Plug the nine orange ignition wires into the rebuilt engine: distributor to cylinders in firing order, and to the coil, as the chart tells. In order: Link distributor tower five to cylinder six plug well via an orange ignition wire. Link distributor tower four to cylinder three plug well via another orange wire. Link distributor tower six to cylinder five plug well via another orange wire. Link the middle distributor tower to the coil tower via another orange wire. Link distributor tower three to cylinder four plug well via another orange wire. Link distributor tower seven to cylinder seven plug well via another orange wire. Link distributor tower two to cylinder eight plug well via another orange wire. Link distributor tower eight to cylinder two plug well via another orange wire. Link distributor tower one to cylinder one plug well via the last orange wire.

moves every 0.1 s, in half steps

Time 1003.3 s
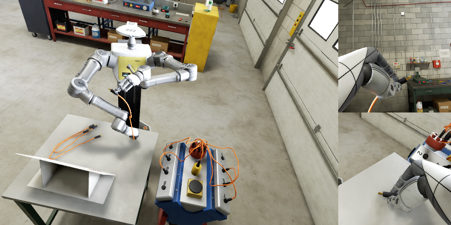C542 R469799501493597524599504515000t517539633i518559635m507547572r489544563e379702510 L450667465437550440487569571000t517459633i518439634m507452568r489454561e555674553

R501496502t504534484i507466481m500500497r500501498 Lt498472487
R501490502t504534484m500501497 Lt498472487
R501480502t504534484r500501499 Lt498472487
R501466504t504534484r499502499e498480499 Lt498472487
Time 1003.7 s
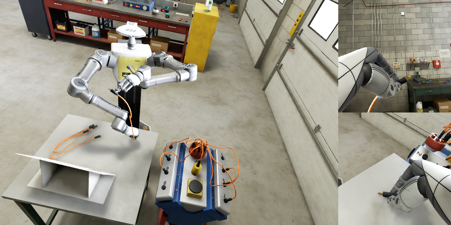C542 R469797501493597524599504515000t517539633i518559635m507548568r489545561e379701510 L450667465437550440487569571000t517459633i518439634m507452568r489454561e555674553

R501460504t504534484e498478499 Lt498472487
R501464502t504534484e500482500 Lt498472487
R499476502t504534484 Lt498472487
R499488502t504534484 Lt498472487
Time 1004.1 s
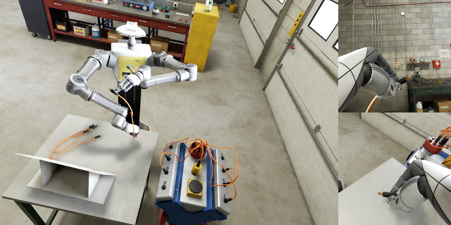C542 R469791501493597524599504515000t517539633i518559635m507549568r488547560e378696510 L450667465437550440487569571000t517459633i518439634m507452568r489454561e555674553

Rt504534484 Lt498472487
Rt504534484 Lt498472487
Rt504534484 Lt498472487
Rt504534484 Lt498472487
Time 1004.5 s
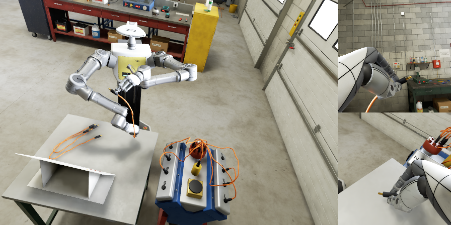C542 R469790501493597524599504515000t517539633i518559635m507549568r488547560e378695510 L450667465437550440487569571000t517459633i518439634m507452568r489454561e555674553

Rt504534484 Lt498472487
Rt504534484 Lt498472487
Rt504534484 Lt498472487
Rt504534484 L502504506499502498500t498472487
Rt504534484 L506512507499508496500t498472487e509508504
Rt504534484 L513526509498516492500t498472487
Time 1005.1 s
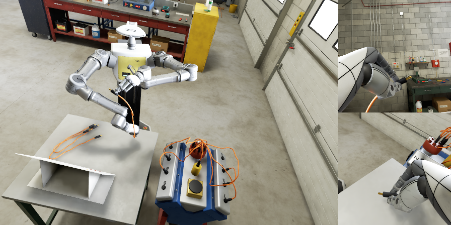C542 R469790501493597524599504515000t517539633i518559635m507549568r488547560e378695510 L450668465437551441490570571000t517459633i518439634m507452568r489454561e556674554

Rt504534484 L520540513496524486500t498472487
Rt504534484 L527552516494530485500t498472487
Rt504534484 L527558516494532485500t498472487
Rt504534484 L527560516494534485500t498472487
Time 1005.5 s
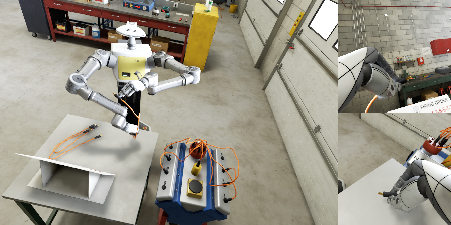C542 R469790501493597524599504515000t517539633i518559635m507549568r488547560e378695510 L455679468432555452510572568000t517459633i518439634m507452568r489454561e564682557

Rt504534484 L525560518492534484500t498472487
Rt504534484 L525558518490534484500t498472487
Rt505534484 L525558518488532485500t498472487
Rt505534484 L525558518486532485500t498472487
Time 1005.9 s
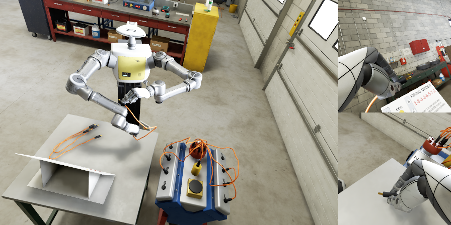C542 R469790501493597524599504515000t517539633i518559635m507549568r488547560e378695510 L460691472429561464534574558000t517459633i518439634m507452568r489454561e569694560

Rt505534484 L525558518484530486500t498472487
Rt505534484 L528552522483528484500t498472487
Rt505534484 L534544526481526482500t498472487
R499490502502504499500t505534484 L542532533477524483500t498472487
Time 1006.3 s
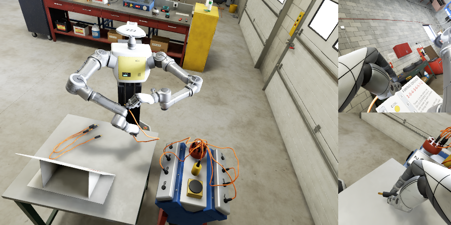C542 R469790501493597524599504515000t517539633i518559635m507549568r488547560e378695510 L466703476430565470553575540000t517459633i518439634m507452568r489454561e572703563

R498478499504508499500t505534484 L547524537475522482500t498472487e520526522
R495458495508516498500t505534484 L550518541474520480500t498472487
R492438492512526499500t505534484 L550516541474516480500t498472487
R487424491516532500500t505534484 L550516543474512478500t498472487
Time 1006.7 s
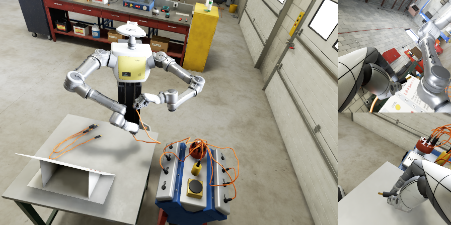C542 R468782500496595530600503503000t517539633i518559635m507549568r488547560e374691511 L476707484435568466567572519000t517459633i518439634m507452568r489454561e578706570

R487416489516534500500t505534484e474452511 L550516543472510478500t498472487
R489416488517536502500t505534484e481442513 L551516545471506477500t498472487
R491416488516536504500t505534484e486434516 L551516545471504477500t498472487
R489416488513536509500t505534484 L550516543473502476500t498472487
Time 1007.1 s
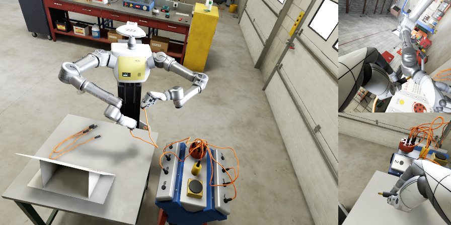C542 R466765498504591541597505478000t517539633i518559635m507549568r488547560e369677514 L487711492446570454579562502000t517459633i518439634m507452568r489454561e586705580

R489416490509536512500t505534484 L548518543473500476500t498472487
R489416488506534515500t505534484 L548518543473498474500t498472487
R491414488501532518500t505534484e525400533 L549516545475498474500t498472487
R488418485491528523500t505534484e537392540 L548516543477496475500t498472487
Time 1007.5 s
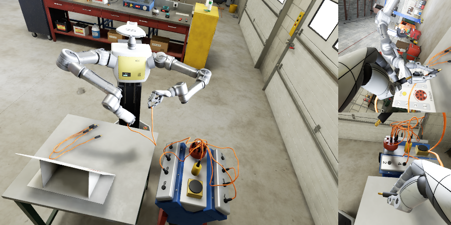C542 R464748495506590543588516455000t517539633i518559635m507549568r488547560e370658520 L498715500459569440589546493000t517459633i518439634m507452568r489454561e593701593

R482424478486526524500t504534484e543394547 L546516542477496475500t498472487
R474432470480522526500t504534484 L538514534480496478500t498472487
R467438459476518527500t504534484 L524510523486498485500t498472487
R463444454472514526500t504534484 L512506513494498491500t498472487
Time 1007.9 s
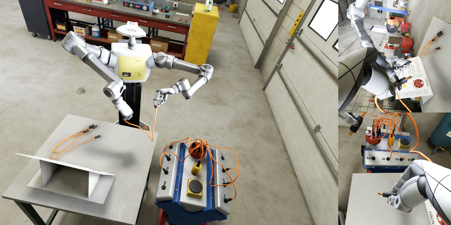C542 R459734488496595531575523439000t517539633i518559635m507549568r488547560e377637531 L507718507471565429595531490000t517459633i518439634m507452568r489454561e597698605

R463446452469514525500t504534484 Lt498472487
R463446452469512523500t504534484e528452538 L498498501501500498500t498472487
R464448456468510521500t504534484e510472524 Lt498472487
R468458463473508517500t504534484e497488511 Lt498472487
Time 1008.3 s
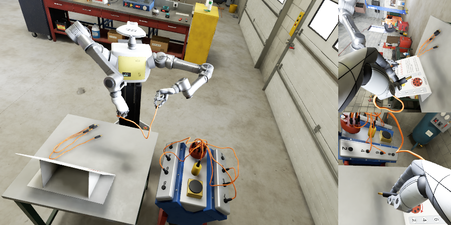C542 R452723477484598512566519427000t517539633i518559635m507549568r488547560e381627539 L508719507473565429595529490000t517459633i518439634m507452568r489454561e597697605

R475470474481506513500t504534484e492500502 Lt498472487
R486484485487504507500t504534484e493506496 L497498503t498472487
R493494496t504534484e497506495 Lt498472487
Rt504534484 Lt498472487
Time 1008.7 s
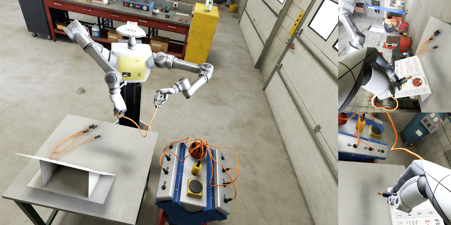C542 R449719472479598503562516423000t517539633i518559635m507549568r488547560e379626540 L508719507473565429595529490000t517459633i518439634m507452568r489454561e597697605

Rt504534484 L497498503498500501500t498472487
Rt504534484 Lt499472487
Rt504534484 Lt499472487
Rt504534484 Lt499472487
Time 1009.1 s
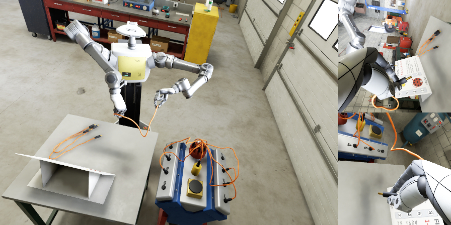C542 R449719473478598503562516423000t517539633i518559635m507549568r488547560e379626540 L507719507473565429595529490000t517459633i518439634m507452568r489454561e597697606

Rt504534484 Lt499472487
R494498502t504534484 L496498501t499472487
Rt504534484 Lt499472487
Rt504534484 L496496501t499472487
Rt504534484 Lt499472487
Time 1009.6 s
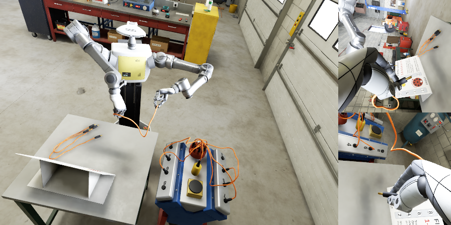C542 R448719472478598503562516423000t517539633i518559635m507549568r488547560e379626540 L507719507473565429595529490000t517459633i518439634m507452568r489454561e597697605

Rt504534484 Lt499472487
Rt504534484 Lt499472487
Rt504534484 Lt499472487 B501504499
Rt504534484 Lt499472487 B502511497
Rt504534484 Lt499472487 B503518494
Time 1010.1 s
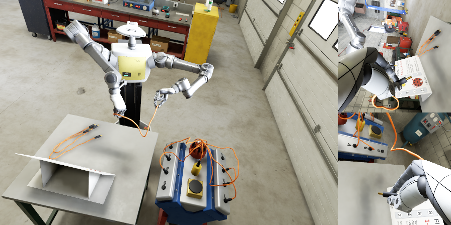C542 R449719472479598503562516423000t517539633i518559635m507549568r488547560e381626540 L508718507473565429595529489000t517459633i518439634m507452568r489454561e599697605

Rt504534484 Lt499472487 B505525491
Rt504534484 L505500503t499472487 B507532489
Rt504534484 Lt499472487 B508539487
R502500501t504534484 Lt499472487 B509544485
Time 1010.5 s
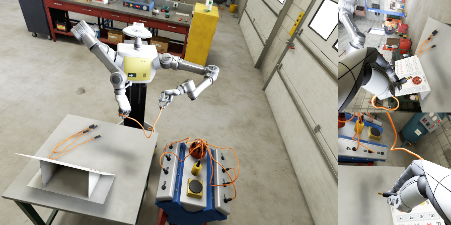C542 R457719473479598504560516421000t517539633i518559635m507549568r488547560e391626542 L517719505470565430595529487000t517459633i518439634m507452568r489454561e611697600

Rt504534484 Lt499472487 B511549483
Rt504534484 Lt499472487 B512554481
Rt504534484 Lt499472487 B513559479
Rt504534484 Lt499472487 B514563478
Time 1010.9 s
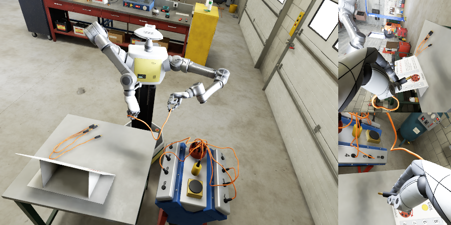C542 R471719472479598505555516418000t517539633i518559635m507549568r488547560e408626545 L532719502467565432594529482000t517459633i518439634m507452568r489454561e631697591

Rt504534484 Lt499472487 B514567477
Rt504534484 Lt499472487 B515569476
Rt504534484 Lt499472487 B515571476
Rt504534484 Lt499472487 B516571476
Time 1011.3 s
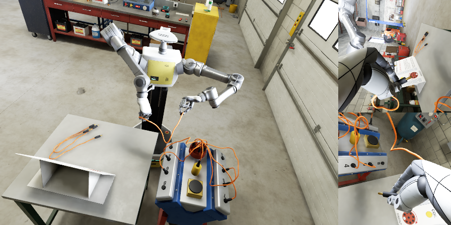C542 R489719471479598506550516415000t517539633i518559635m507549568r488547560e431626548 L552719496462565434592529475000t517459633i518439634m507452568r489454561e656697579

Rt504534484 Lt499472487 B516571475
Rt504534484 Lt499472487 B516571475
Rt504534484 Lt499472487 B515570476
Rt504534484 Lt499472487 B515568477
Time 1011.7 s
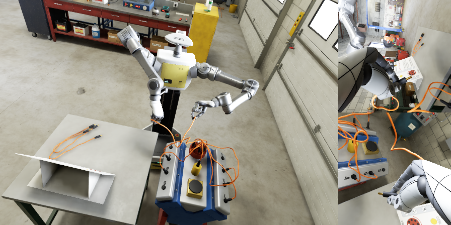C542 R507719468480598508543516411000t517539633i518559635m507549568r488547560e454626549 L572719488457565437590529469000t517459633i518439634m507452568r489454561e682697563

Rt504534484 Lt499472487 B514564478
Rt504534484 Lt499472487 B513561479
Rt504534484 Lt499472487 B512557481
Rt504534484 Lt499472487 B511552482
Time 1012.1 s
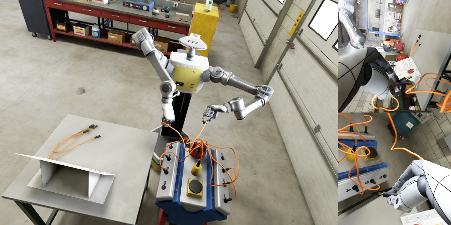C542 R522719464480598509538516409000t517539633i518559635m507549568r488547560e475626549 L589719481453565440588529463000t517459633i518439634m507452568r489454561e703697549

Rt504534484 Lt499472487 B510547484
Rt504534484 Lt499472487 B509541486
Rt504534484 Lt499472487 B507535488
Rt504534484 Lt499472487 B506528490
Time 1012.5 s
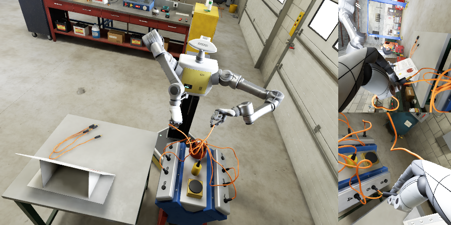C542 R533719461480598510534516407000t517539633i518559635m507549568r488547560e489626548 L600719475451565442587529459000t517459633i518439634m507452568r489454561e717697538

Rt504534484 Lt499472487 B504521493
Rt504534484 Lt499472487 B503513495
Rt504534484 Lt499472487 B501506498
Rt504534484 Lt499472487
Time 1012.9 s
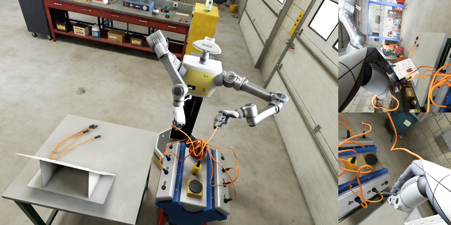C542 R537719460480598510532516407000t517539633i518559635m507549568r488547560e494626547 L604719473450565443586529458000t517459633i518439634m507452568r489454561e721697534

Rt504534484 Lt499472487
Rt504534484 Lt499472487
Rt504534484 Lt499472487
Rt504534484 Lt499472487
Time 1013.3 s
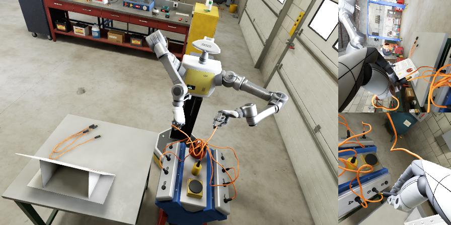C542 R536719460481598510533516407000t517539633i518559635m507549568r488547560e494626547 L603719473450565442586529458000t517459633i518439634m507452568r489454561e721697535

Rt504534484 Lt499472487
Rt504534484 Lt499472487
Rt504534484 Lt499472487
Rt504534484 Lt499472487
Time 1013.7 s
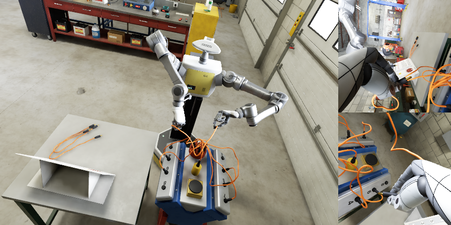C542 R536719460481598510533516407000t517539633i518559635m507549568r488547560e494626547 L604719473450565442586529458000t517459633i518439634m507452568r489454561e721697535

Rt504534484 Lt499472487
Rt504534484 Lt499472487
R498500499t504534484 L499502504t499472487
R494504491498500501500t504534484e494516485 L498510509495496497500t499472487
R490508476494500500500t504534484e484530477 L496520516490492494500t499472487
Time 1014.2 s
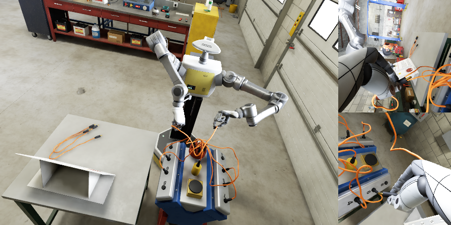C542 R536719459480598510533516407000t517539633i518559635m507549568r488547560e494627546 L604720473451564441587528459000t517459633i518439634m507452568r489454561e722697535

R483514457489500499500t504534484e471548466 L493536522485488489500t499472487
R479520443487500499500t504534484e467562459 L495548528480486489500t499472487
R479522442487500499500t504534484e469566459 L495550530477486490500t499472487
R479520443487500499500t504534484e478558464 L495550530475490490500t499472487
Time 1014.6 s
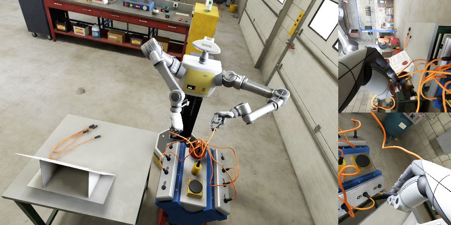C542 R533723448480598503532509406000t517539633i518559635m507549568r488547560e487638539 L603729477462559429592516465000t517459633i518439634m507452568r489454561e722689537

R481516449489498499500t504534484e492542471 L497542528476494494500t499472487
R485514456489498499500t504534484 L497536528481498497500t499472487
R486514460489500499500t504534484 L500536525483498496500t499472487
R484516455487500499500t504534484 L502544524479500497500t499472487
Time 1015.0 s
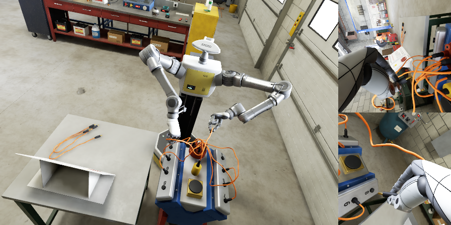C542 R530727437481598496533503406000t517539633i518559635m507549568r488547560e487645535 L603737482466548419593508465000t517459633i518439634m507452568r489454561e716673533

R481522443487500499500t504534484 L503556526473504501500t499472487
R482530439485500500500t504534484 L501564529472508503500t499472487e491552471
R487538441485500500500t504534484 L502564531471514508500t499472487e493558475
R494548452485498500500t504534484 L501562529473518509500t499472487e492558477
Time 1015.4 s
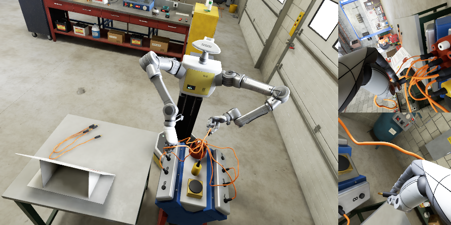C542 R527733424481597488533495406000t517539633i518559635m507549568r488547560e488653528 L603749486460530413591503459000t517459633i518439634m507452568r489454561e715682529

R500560461484500500500t504534484 L501562529478520510500t499472487e488554476
R504568468483500498500t504534484 L502558524484518510500t499472487
R505572470485500498500t504534484 L500550516491514506500t499472487
R505576472485498498500t504534484 L499540511497508503500t499472487
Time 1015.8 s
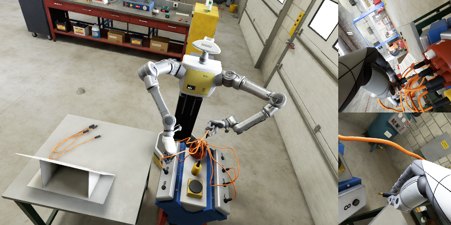C542 R527744417482596479533486407000t517539633i518559635m507549568r488547560e486668522 L604759491449516415586503449000t517459633i518439634m507452568r489454561e713692525

R504578474483498498500t504534484e492602475 L497526505t499472487
R496578478483500498500t504534484 L499512502t499472487
R488578485483500498500t504534484 Lt499472487
R480578493483500498500t504534484 Lt499472487
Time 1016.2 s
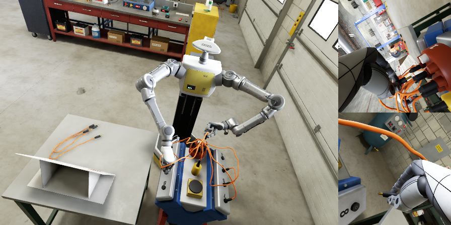C542 R527763410482593468533476409000t517539633i518559635m507549568r488547560e483688519 L603764491447515417585503447000t517459633i518439634m507452568r489454561e712694524

R472576497485498500500t504534484 L499498502t499472487
R471574499485498500500t504534484 L499500502498500501500t499472487
R475572498485500498500t504534484 Lt499472487
R484566500489500497500t504534484e499592513 L499498502t499472487
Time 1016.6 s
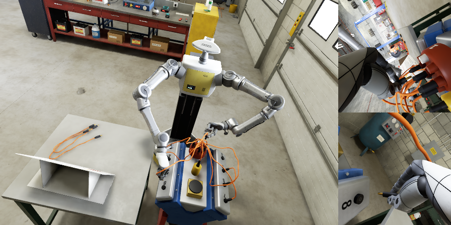C542 R522778408482590459534467412000t517539633i518559635m507549568r488547560e479709522 L603764491447515417585503447000t517459633i518439634m507452568r489454561e712695524

R496554499491500498500t504534484e512568505 Lt499472487
R506536500t504534484e516548500 Lt499472487
R509520502t504534484e515532496 Lt499472487
R504508501t504534484e512518499 Lt499472487
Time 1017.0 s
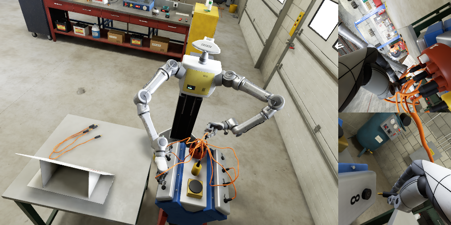C542 R522787408483588456533463413000t517539634i518559635m507549568r488547560e480719523 L603764491447515417585503447000t517459633i518439634m507452568r489454561e712695524

R503502503t504535484 Lt499472487
Rt504535484 Lt499472487
Rt504535483i507465480 Lt499472487
Rt504536483 Lt499472487
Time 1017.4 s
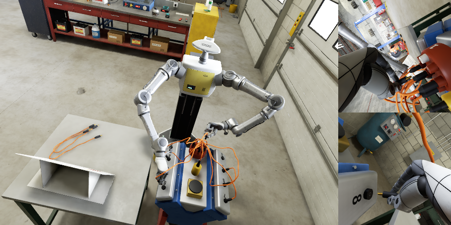C542 R523787408483588456533463413000t516538634i518560636m507549568r488547560e480720523 L603764491447515417585503447000t517459633i518439634m507452568r489454561e712695523

R501498502t504536483i507464480 Lt499472487
Rt504536483 Lt499472487
Rt504536483 Lt499472487
Rt504537483 Lt499472487
Rt504537483 Lt499472487
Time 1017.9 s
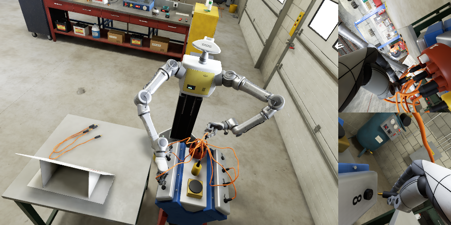C542 R523787408483588456533463413002t516537634i518561636m507549568r488547560e481720523 L603764491447515417585503447000t517459633i518439634m507452568r489454561e712695523

Rt505537483 Lt499472487
Rt505537482 Lt499472487
Rt505537482 Lt499472487
Rt505538482 Lt499472487
Rt505537482 Lt499472487
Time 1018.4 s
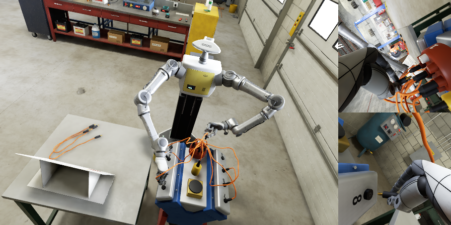C542 R523787408483588456533463413002t516537634i518561636m507549568r488547560e481720523 L603764491447515417585503447000t517459633i518439634m507452568r489454561e712695524

Rt505537482 Lt499472487
Rt505537482 Lt499472487
Rt505537482 Lt499472487
Rt505537482 Lt499472487
Rt505537482 Lt499472487
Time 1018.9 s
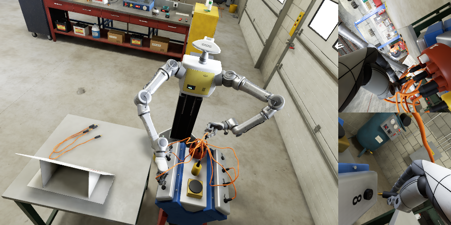C542 R523787408483588456533463413002t516537634i518561636m507549568r488547560e481720523 L603764491447515417585503447000t517459633i518439634m507452568r489454561e712695523

Rt505537482 Lt499472487
Rt505537482 Lt499472487
Rt505537482 Lt499472487
Rt505537482 Lt499472487
Rt505537482 Lt499472487
Rt505537482 Lt499472487
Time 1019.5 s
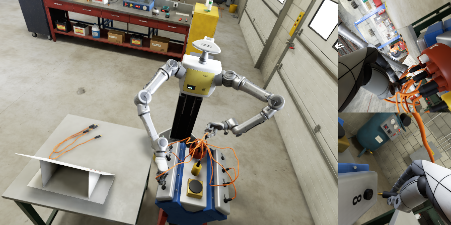C542 R523787408483588456533463413002t516537634i518562636m507549568r488547560e481720523 L603764491447515417585503447000t517459633i518439634m507452568r489454561e712695523

Rt505537482 Lt499472487
Rt505537482 Lt499472487
Rt505537482 Lt499472487
Rt505537482 Lt499472487
Rt505537482 Lt499472487
Rt505537482 Lt499472487
Rt505537482 Lt499472487
Rt505537482 Lt499472487
Rt505537482 Lt499472487
Rt505537482 Lt499472486
Rt505537482 Lt499472486
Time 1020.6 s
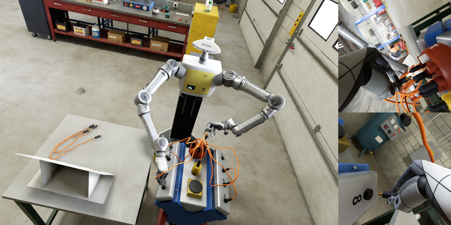C542 R523787408483588456533463413002t516537634i518562636m507549568r488547560e481720523 L603764491447515417585503447000t517459633i518439634m507452568r489454561e712695524

Rt505537482 Lt499472487
Rt505537482 Lt499472487
Rt505537482 Lt499472487
Rt505537482 Lt499472487
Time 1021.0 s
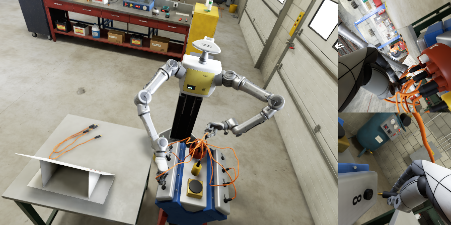C542 R523787408483588456533463413002t516537634i518562636m507549568r488547560e481720523 L603764491447515417585503447000t517458633i518439634m507452568r489454561e712695524

Rt505537482 Lt499472487
Rt505537482 Lt499472487
Rt505537482 Lt499472487
Rt505537482 Lt499472487
Rt505537482 Lt499472487
Rt505537482 Lt499472487
Rt505537482 Lt499472487
Rt505537482 Lt499472487
Rt505537482 Lt499472487
Rt505537482 Lt499472487
Rt505537482 Lt499472487
Rt505537482 Lt499472487
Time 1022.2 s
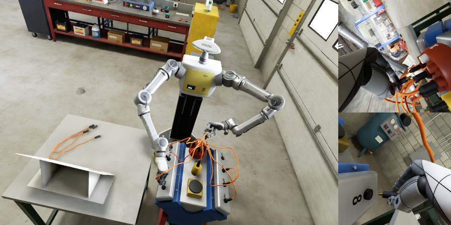C542 R523787408483588456533463413002t516537634i518562636m507549568r488547560e481720523 L603764491447515417585503447000t517458633i518439634m507452568r489454561e712695524

Rt505537482 Lt499472487
Rt505537482 Lt499472487
Rt505537482 Lt499472487
Rt505537482 Lt499472487
Rt505537482 Lt499472487
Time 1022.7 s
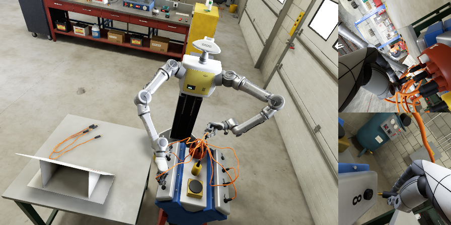C542 R523787408483588456533463413002t516537634i518562636m507549568r488547560e481720523 L603764491447515417585503447000t517458633i518439634m507452568r489454561e712695524

Rt505537482 Lt499472487
Rt505537482 Lt499472487
Rt505537482 Lt499472487
Rt505537482 Lt499472487
Rt505537482 Lt499472487
Rt505537482 Lt499472487
Rt505537482 Lt499472487
Rt505537482 Lt499472487
Rt505537482 Lt499472487
Rt505537482 Lt499472487
Rt505537482 Lt499472487
Rt505537482 Lt499472487
Rt505537482 Lt499472487
Rt505537482 Lt499472487
Rt505537482 Lt499472487
Rt505537482 Lt499472487
Rt505537482 Lt499472487
